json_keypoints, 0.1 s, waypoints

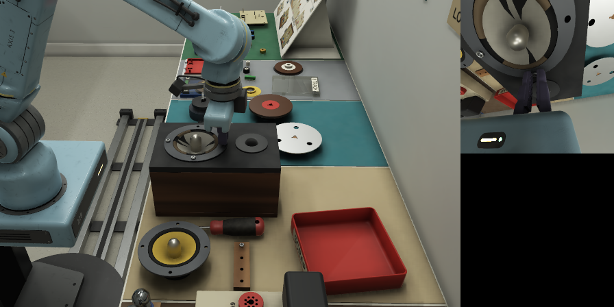R 527 -77 144, 0 0 -100, 10 99 0, 8. Base. Camera 570 -805 641, -3 80 -60, 100 4 -1
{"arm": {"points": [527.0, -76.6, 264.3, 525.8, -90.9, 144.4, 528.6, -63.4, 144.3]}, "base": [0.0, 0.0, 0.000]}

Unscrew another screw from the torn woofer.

{"arm": {"points": [524.0, -77.0, 264.4, 533.5, -86.4, 144.5, 516.6, -68.0, 144.3]}, "base": [-0.1, 0.6, 0.000]}
